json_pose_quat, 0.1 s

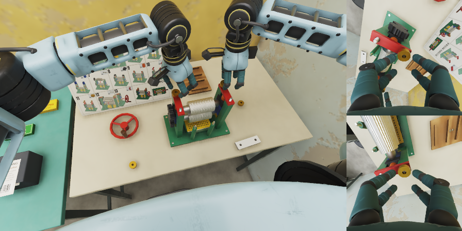R 434 -288 236, -5 -16 -99, 95 -30 0, 32, tips 19 -24 131, 19 24 131, -19 24 131, -19 -24 131. L 448 -118 237, 8 -15 -99, 88 48 0, 31, tips 19 24 131, 19 -24 131, -19 -24 131, -19 24 131. Base. Camera 119 -17 649, 48 -12 -87, -23 -97 0
{"right": {"position": [0.434, -0.288, 0.236], "rotation": [0.050, 0.803, 0.590, -0.070], "gripper": 0.032, "thumb": [0.019, -0.024, 0.131], "index": [0.019, 0.024, 0.131], "middle": [-0.019, 0.024, 0.131], "ring": [-0.019, -0.024, 0.131]}, "left": {"position": [0.448, -0.118, 0.237], "rotation": [0.073, 0.507, 0.857, -0.044], "gripper": 0.031, "thumb": [0.019, 0.024, 0.131], "index": [0.019, -0.024, 0.131], "middle": [-0.019, -0.024, 0.131], "ring": [-0.019, 0.024, 0.131]}, "base": [0.000, 0.000, 0.000]}

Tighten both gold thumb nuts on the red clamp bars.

{"right": {"position": [0.442, -0.290, 0.230], "rotation": [0.064, 0.637, 0.766, -0.056], "index": [0.019, 0.023, 0.131], "middle": [-0.019, 0.024, 0.130], "ring": [-0.019, -0.023, 0.130]}, "left": {"position": [0.455, -0.112, 0.231], "rotation": [0.081, 0.273, 0.958, -0.024], "thumb": [0.019, 0.023, 0.131]}}
